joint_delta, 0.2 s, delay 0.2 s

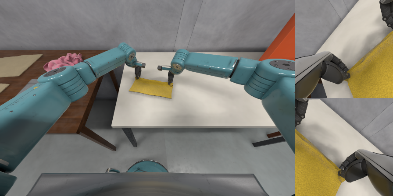R joints 93 25 -97 78 58 -69 75, 628 -145 30, -17 4 -99, 96 -23 -17, 0, tips 18 42 123, 22 58 125, 5 54 124. L joints 86 7 -79 47 60 -61 28, 680 67 30, -17 4 -99, -96 24 17, 1, tips 18 -41 124, 21 -58 126, 5 -55 125. Torso joints 229. Base. Head 0 54. Camera 174 0 492, 58 0 -81, 0 -100 0

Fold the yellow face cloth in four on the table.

R499497502490504504493500t503536479i497472485m500489494 L500495500491500504496499t503462477i498530485m500513493 B500500500 E499500
